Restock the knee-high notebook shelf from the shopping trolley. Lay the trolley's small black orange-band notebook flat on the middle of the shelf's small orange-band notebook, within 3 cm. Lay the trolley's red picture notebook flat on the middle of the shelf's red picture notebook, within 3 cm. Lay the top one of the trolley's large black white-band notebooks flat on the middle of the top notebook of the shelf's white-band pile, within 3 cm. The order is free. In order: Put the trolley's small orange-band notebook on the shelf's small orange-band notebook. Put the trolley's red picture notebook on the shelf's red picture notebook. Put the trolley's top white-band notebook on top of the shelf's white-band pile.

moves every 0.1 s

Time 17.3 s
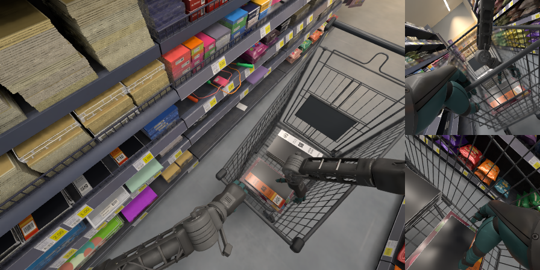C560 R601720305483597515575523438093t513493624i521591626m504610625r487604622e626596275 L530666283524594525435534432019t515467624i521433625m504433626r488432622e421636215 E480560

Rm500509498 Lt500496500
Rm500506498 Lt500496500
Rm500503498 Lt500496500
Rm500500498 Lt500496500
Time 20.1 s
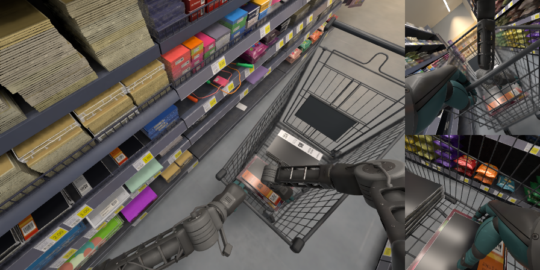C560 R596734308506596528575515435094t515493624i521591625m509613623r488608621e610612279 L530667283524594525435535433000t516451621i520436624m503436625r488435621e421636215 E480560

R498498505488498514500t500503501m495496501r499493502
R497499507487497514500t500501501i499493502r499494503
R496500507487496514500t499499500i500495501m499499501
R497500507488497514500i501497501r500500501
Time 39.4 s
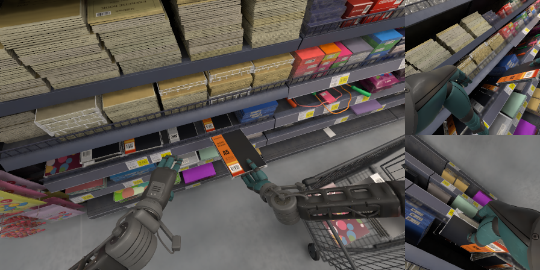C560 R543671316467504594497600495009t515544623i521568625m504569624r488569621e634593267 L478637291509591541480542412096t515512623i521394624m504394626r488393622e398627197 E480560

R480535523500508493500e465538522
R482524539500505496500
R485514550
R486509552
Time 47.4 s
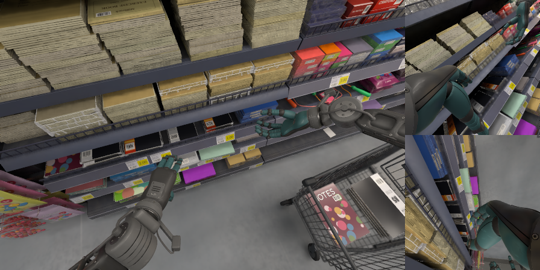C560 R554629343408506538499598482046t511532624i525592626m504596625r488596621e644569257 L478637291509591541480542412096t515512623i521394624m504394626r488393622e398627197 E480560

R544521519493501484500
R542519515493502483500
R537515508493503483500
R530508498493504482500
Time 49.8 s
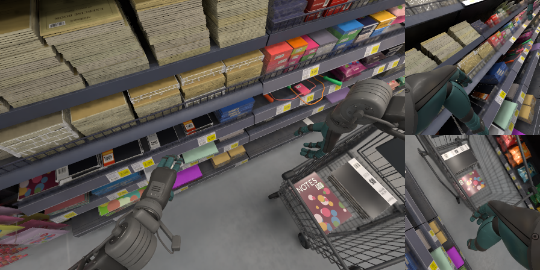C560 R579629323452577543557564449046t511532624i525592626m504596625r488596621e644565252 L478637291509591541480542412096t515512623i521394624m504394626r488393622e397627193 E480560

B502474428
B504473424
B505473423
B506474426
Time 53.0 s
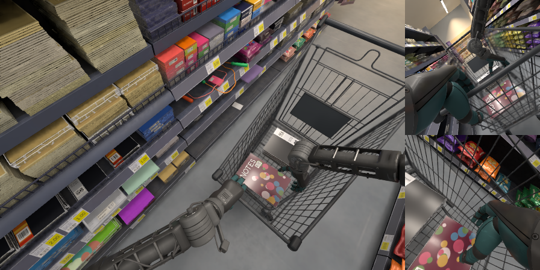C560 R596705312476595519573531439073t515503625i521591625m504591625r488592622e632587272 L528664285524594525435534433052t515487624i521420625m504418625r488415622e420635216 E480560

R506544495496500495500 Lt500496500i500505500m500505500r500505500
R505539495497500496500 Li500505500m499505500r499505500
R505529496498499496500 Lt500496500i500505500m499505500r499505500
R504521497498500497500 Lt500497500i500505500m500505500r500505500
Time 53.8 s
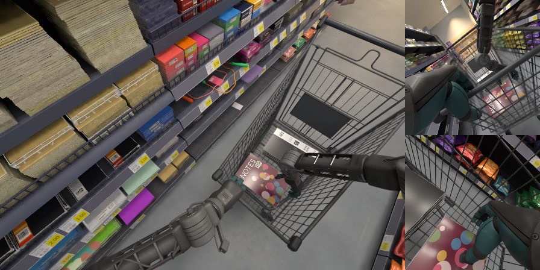C560 R599721310482597514575523438073t515503625i521591625m504591625r488592622e623598277 L528664285524594525435534433033t515479624i521432625m504429625r487427622e420635216 E480560

R500500500 Lt500496500i500505500m500504500r500505500
Lt500496500i500505500m500504500r500505500
Lt500496500i500505500m500504500r500505500
Rt498490500m500511501r500509500 Lt500496500i500505500m500504500r500505500
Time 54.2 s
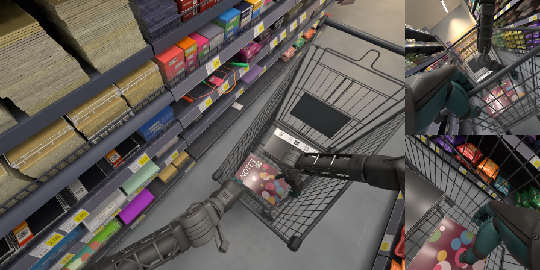C560 R599721310482597514575523438073t515502625i521591625m504591625r488592622e623598277 L528664285524594525435534433023t516474624i521438626m504434625r487433622e420635216 E480560

Rm500514500 Lt499496500i500506500m500504500r500505500
Rm500513499r500508499 Lt499496500i500506500m500504500r500505500
Rm500510499 Lt500496500i500506500m500504500r500506500
Lt500496500i500506500m500504500r500506500
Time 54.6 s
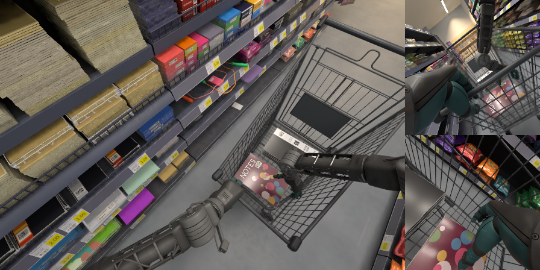C560 R599721310482597514575523438091t513493624i521591625m504607625r488601621e623598277 L528664285524594525435534433013t515470624i521444626m504439625r487439622e420635216 E480560

Lt500495500m500505500r500506500
Lt500495500i500501499m500505500r500506500
Lt500495500m500505500r500506500
Lt500495500m500505500r500505500
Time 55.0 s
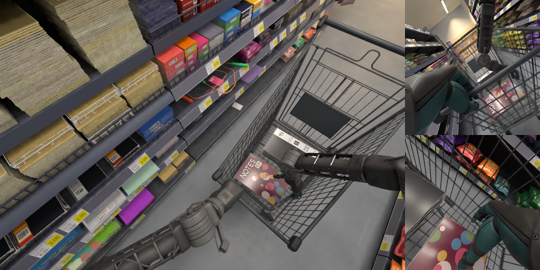C560 R599721310483597514575523438092t513493624i521591625m504609625r488601621e623598277 L528664286524594525435534433004t515464624i521445626m504445625r487446622e420635216 E480560

Lt500495500m500505500r500501499
Lt500497499i499503499m500501499r501503499
Lt502483493i499510496m500504497r501505498
Lt504471486i499517492m501508495r501506498
Lt505466482i499520490m501510494r501507497
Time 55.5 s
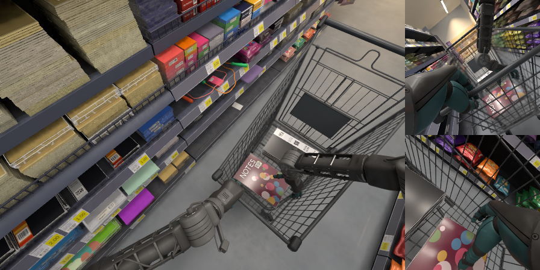C560 R599721310483597514575523438092t513493624i521591625m504609625r488601621e623598277 L527664286524594525435534433000t516462624i524447625m504446625r487446622e420635216 E480560

Lm501510495
R499501499 Lr501507497
R499501499 Lt504468483i499520491
Lm501510495
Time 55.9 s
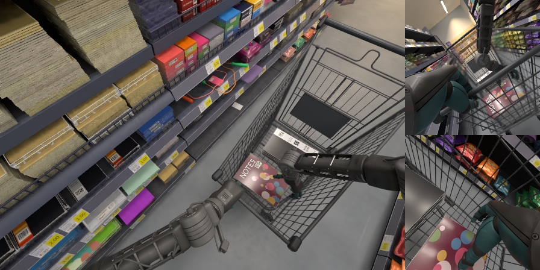C560 R598721310483597515575523438092t513493624i521591625m504609625r488601621e623598277 L528664285524594525434534433000t515461624i520447625m504446625r487446622e419635216 E480560

hold
R500500499
hold
R501509499496499502500
R502521499492497505500
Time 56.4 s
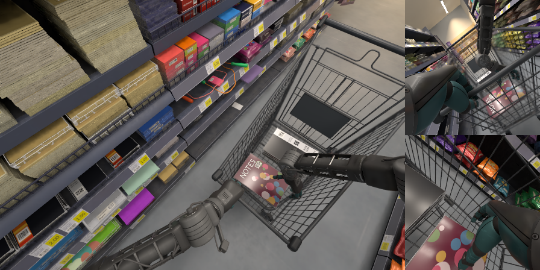C560 R599724309481598511575522438092t513493624i521591625m504609625r488601621e622599277 L528664286524594525434534433000t515461624i520447625m505446625r487446622e419635216 E480560

R501527500490497506500
R501526501490498505500
R500521501493499503500
R500516500
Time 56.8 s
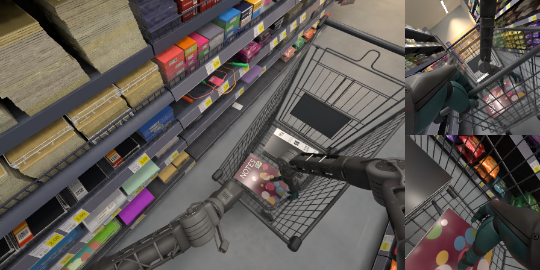C560 R599733309474597498576519437092t513493624i521591625m504609625r488601621e614608279 L528664285524594525434534433000t515461624i520447625m505446625r487446622e419635216 E480560

R498510502500499501500m501501501
R494505505501499503500m501503500
R492501506501500504500m501502500
R492500506502500503500m501499500
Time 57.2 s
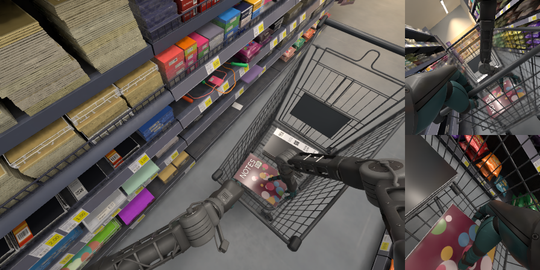C560 R597735311471596499575522438095t513493624i521593625m504613624r488601621e612610279 L528664286524594525434534433000t515461624i520447625m505446625r487446622e419635216 E480560

R493501504i500499501m501495501
Ri499495502m500492501
Ri499492502m500489502
R496501502i499489502m500490502
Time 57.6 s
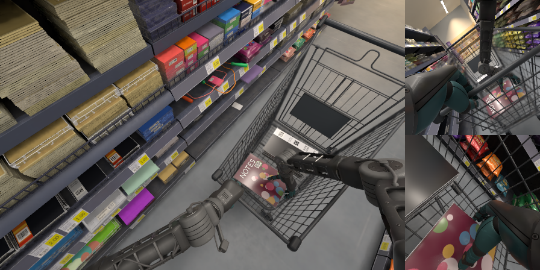C560 R597735312472596499575522438091t513493624i520595626m504604626r488601621e611610280 L528664286524594525434534433000t515461624i520447625m505446625r487446622e419635216 E480560

Ri500485501m500499500
R495498501502501501500i501486501m500505499
R494494501505501499500i502488501m500507499
R493488501509502496500m500505499
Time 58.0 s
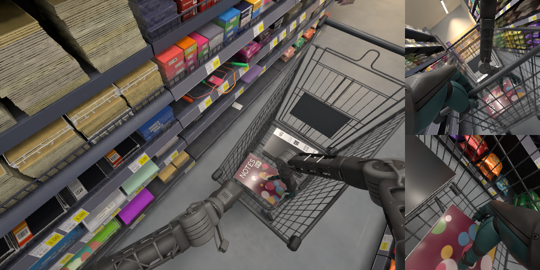C560 R597734311474596503575523438092t513493624i522593626m504608625r488601621e613609280 L527664286524594525435534433000t515461624i520447625m505446625r487446622e419635216 E480560

R493482502513503492500i500491500m500503500
R492480502515505489500i499492500
R491480502516505488500i498494500
R491480502516505489500i498493500
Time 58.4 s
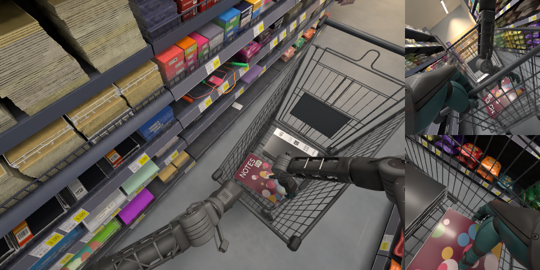C560 R596726311490597524575523438094t513493624i521594625m504610625r488601621e618603279 L528664286524594525434534433000t515461624i520447625m505446625r487446622e419635216 E480560

R491480502516505490500i498492500
R491481502516505490500i498491500
R490482502516505489500i499490500e496498505
R489482503516505489500i500488500
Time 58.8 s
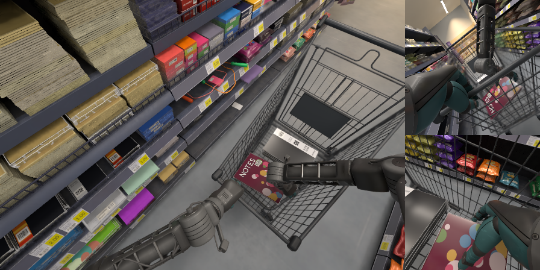C560 R594718312507589544575525438093t513493624i520592625m504610625r488601621e619601279 L528664286524594525434534433000t515461624i520447625m505446625r487446622e419635216 E480560

R488482504517505490500i501487501
R488481505517505491500i502486501
R488481506517505493500
R488480508516504496500i501486501 Lr501508496
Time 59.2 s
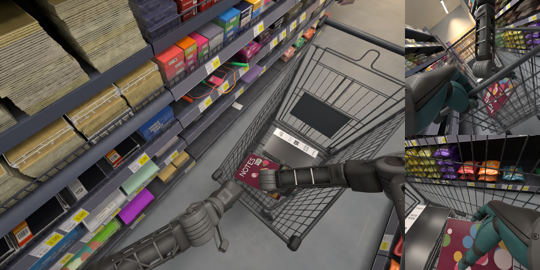C560 R592710313521576562573530439093t513493624i522591625m504610625r488601621e617602281 L528664286524594525435534433000t515461624i520447625m505446625r487446622e419635216 E480560

R488479508514503500500
R490483508510502502500i498486500
Ri496486500
Ri494488500
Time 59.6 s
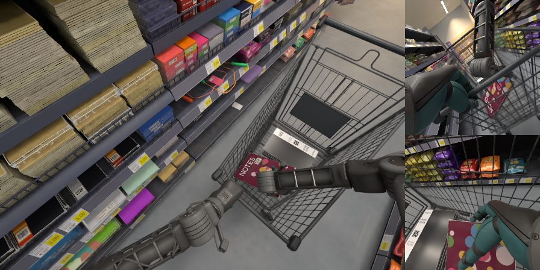C560 R590705315523570568572536440092t513493624i522590626m504610625r488601621e617601281 L528664286524594525434534433000t515461624i520447625m505446625r487447622e419635216 E480560

Ri494488500
Rt500501500i495494500m500496500r500498500
Rt502511501i499495502m500485502r500491501
Rt503520502i502493502r500491500
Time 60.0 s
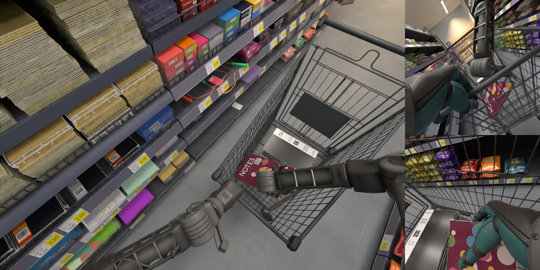C560 R590705315523569568572535440084t514499625i519593626m504603626r488599621e617601281 L527664286524594525434534433000t515461624i520447625m505446625r487447622e419635216 E480560

Rt503521501i504493502m500488500r500488501
Rt503519499i504493502m500487500r499485501
Ri503493502m499485500r499485500
Rt501507499i500495502m499485500r499485500
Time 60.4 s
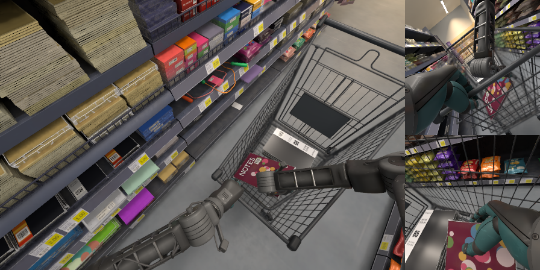C560 R590705315523569568572535440055t517520625i525589628m504592627r487588622e617601281 L527664286524594525434534433000t515461624i520447625m505446625r487447622e419635216 E480560

Ri496502500m499485499r499489499
Ri493512497m500489498r500495500
Ri493514496m501495498r500504500
Ri492512496m502502497r502513500
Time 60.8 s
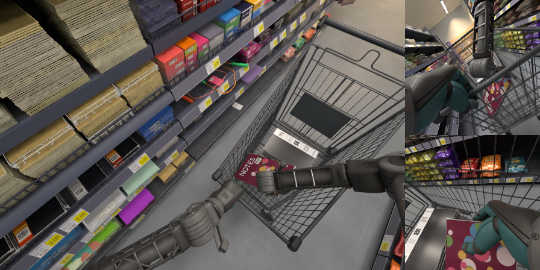C560 R589705316522569569572536441055t518522625i518600626m504584625r487584622e617602281 L528664285524594525434534433000t515461624i520447625m505446625r487447622e419635216 E480560

Ri496510497m503509498r502515499
Ri502506498m503511499r501508500
Rt497501500i505498501m501505501r499497500
R500497500500499503500t497503500i504484502m499499502r499491501
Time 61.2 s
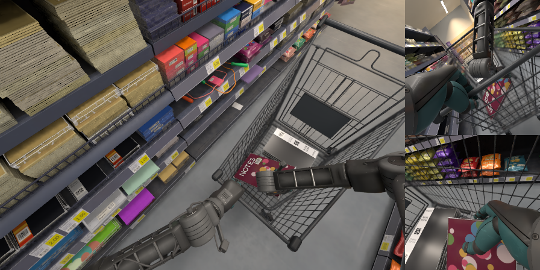C560 R589705316521569569572537441062t516522625i520605624m506594624r488594621e617602281 L528664286524594525434534433000t515461624i520447625m505446625r487447622e419635216 E480560

R500494501500497507500m498498501r500499500
R501490503500496512500i501488500
R500488504500495516500t501503499i500502501m500498500r500501500
R499488506499493517500t502514496i500496502m500495500r500497500
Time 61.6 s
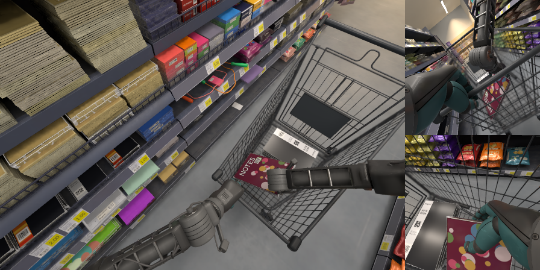C560 R589701317504571570567550445053t515526624i521597626m504592625r488592621e625595277 L528664286524594525434534433000t515461624i520447625m505446625r487447622e419635216 E480560

R498490507497492517500t503526490i500487502m500491499r500495500
R497493508495491516500t503529487i500480501m500489499r500494500
R496495509494490515500t502520491i500484501r500500501
R495497509493489515500t501511495i500486498m500491499r500494500
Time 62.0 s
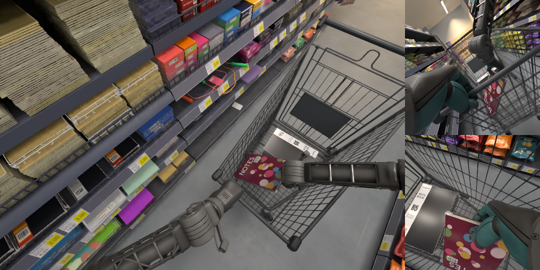C560 R587698320479575563562560449011t518555613i521580628m504581624r488588622e633587271 L528664286524594525434534433000t515461624i520447625m505446625r487447622e419635216 E480560

R495499510493488514500t500505500i500489498m500492499
R495500510493488514500t500507499i500484495m500487498r500495499
R493500512493488514500t500505501i499489497m500490499r500496500
R491500513494489512500t500504501i499492499m500492500r500496500
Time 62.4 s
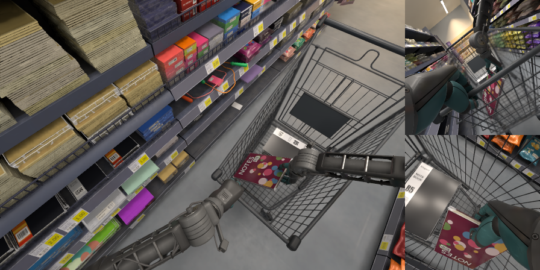C560 R585698322456575549558566452009t517553617i521577625m504578624r488581621e636582268 L527664286524594525435534433000t515461624i520447625m505446625r487447622e419635216 E480560

R490501513496491510500t501502501i500496500m501495500r500497500
R491502510497494507500t501502500i500499500m501497500r500498500
Rt501499501i500502500m500498500r500498500
Rt501496501i500503500m500499500r500499500
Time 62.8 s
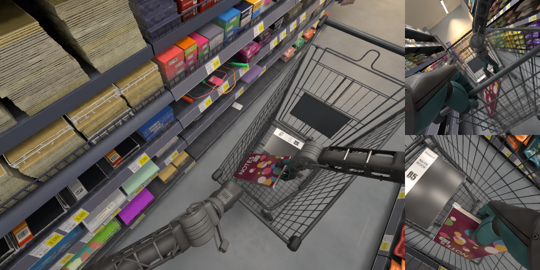C560 R583698324447573543556568453012t517551619i521579625m504578625r488579621e636582269 L528664286524594525434534433000t515461624i520447625m505446625r487447622e419635216 E480560

Rt500493503i500504501m500500501
Ri500501500m500499501
Rt500503499i500494499m500494499r500498500
Rt502517492i500486498m500489498r500496500
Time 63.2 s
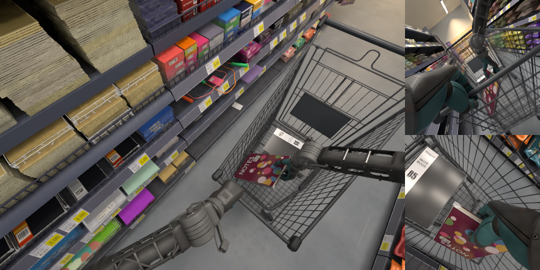C560 R583698325447573543556568454014t517548620i521578625m504577625r488578621e635583269 L528664286524594525434534433000t515461624i520447625m505446625r487447622e419635216 E480560

Rt503525486i500483497m500487496r500495500
Rt502520488m500489497r500495499
Rt502520488i500486497m500488497r500495499 Lt506468484
L500500500500500500500t504474488i499515493m500508496r501506497
R502494498 Lt501489497i500506498m500503499r501502499
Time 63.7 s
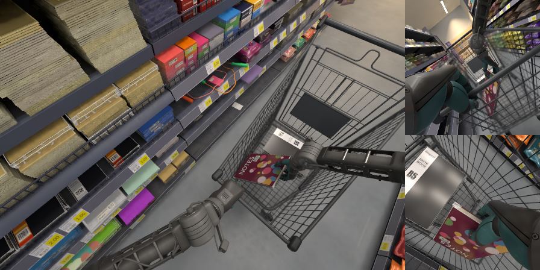C560 R583698324447573543557568454009t517551620i521575625m504575625r488576621e635583269 L528664286524594525434534433000t515462624i518447625m505446625r487447622e419635216 E480560

R505486495t503521488 Lt500501500i501499500m500499500r500499500
R510475493 Lt500503500i502497500m500497500r500497500
R513467490 Lt500504500i500495500m500495500r500495500
R515458488t502523486i500485497m501489497 Lt500515500i500485500m500484500r500480501
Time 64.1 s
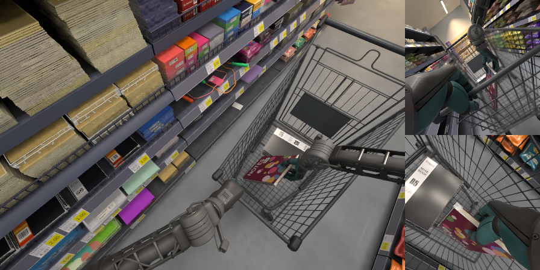C560 R587687321448573543557568453010t517549621i521575625m504574625r488573621e640577263 L528664285524594525434534433008t515465624i520443625m505442625r487442622e419635216 E480560

R516451487501500501500 L500500500t500526500i501475500m500474500r501478500
R515447487502500502500 Lt500534500i501467500m500471501r500466499
R512446487502500503500 L500499500t500533500i501466500m500468501r501467499
R507446489503501504500t502525485m500489497r500498500 L499490499t501523499i500476499m499475500r500477500
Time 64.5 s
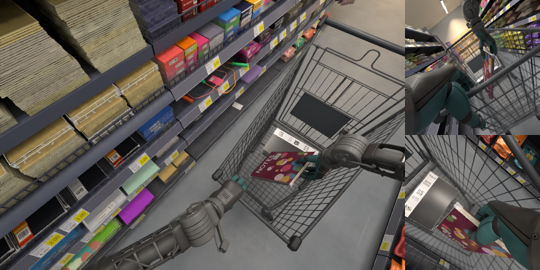C560 R592666315446571545555570455010t517549621i521575625m504574625r488573621e647565248 L528663285524594525434534433084t515503625i521403626m505406627r487403623e419635216 E480560

R504446490504501505500e507480457 L498478499t500514498m499482499r501488499
R502446491505501506500 L494465499500499500500i500495499r500494499
R501446492506501508500 L488458499500497500500r500495499
R499449492508501510500 L476461501501493500500
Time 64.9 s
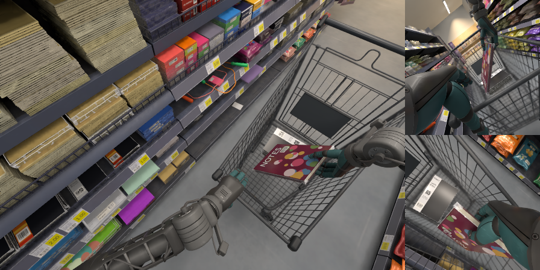C560 R593643312442563551548578459010t517550621i521575625m504574625r488573621e649556229 L524649285523594526436535431096t515512623i521395624m504394625r488394622e417633218 E480560

R497454494510501513500e497491454 L464472503502488499500
R495464496512501515500e496498457 L455483505502485499500
R494475499513500515500e496503464 L452489505502484499500
R493483501514500515500e496506470 L451492507503483499500
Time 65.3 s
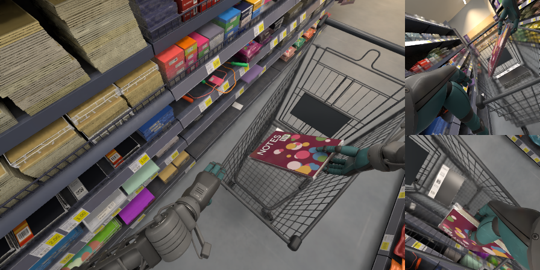C560 R590629311432541560531591473010t517549621i521575625m504574625r488573621e648554212 L505642287519593533453538420096t515512623i521394624m504393625r488393621e409631211 E480560

R493487503514500515500e497511473 L451492507503483499500
R493488502514500515500 L451492507502483499500
R493489502513501515500 L452492507502483499500
R493489503513501515500 L459493506502486500500
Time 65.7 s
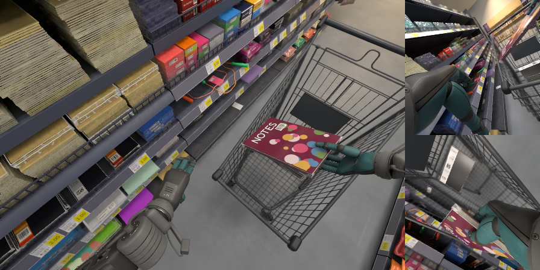C560 R587624312427515567511599490010t517549621i521575625m504574625r488573621e646560203 L485638290512591540474541413096t515512623i521394624m504393625r488393621e401630200 E480560

R492489503513500515500t501527484i499485497 L469495505502489500500e488494489
R493490502512500513500 L483497503e493496495
R495493502509500510500 L494499502e498499498
R497496501505500506500
